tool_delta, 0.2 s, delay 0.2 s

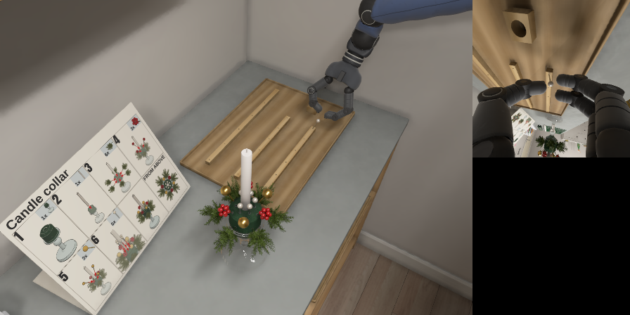R 276 830 969, -39 86 -32, 82 17 -55, 15, tips 0 -19 158, 15 18 160, -15 18 160. Base. Camera 898, 0 73 68, 100 0 0

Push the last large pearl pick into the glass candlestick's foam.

R499500520501498501501t500501500i500500500m500500500 B500500500
